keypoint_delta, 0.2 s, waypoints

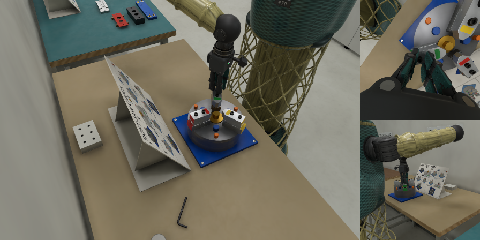R 146 662 734, 0 100 -1, -58 -1 -82, 18. Base. Camera 832, 1 76 65, 100 -1 0

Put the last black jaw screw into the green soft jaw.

R493500503496500503507500497 B500500500
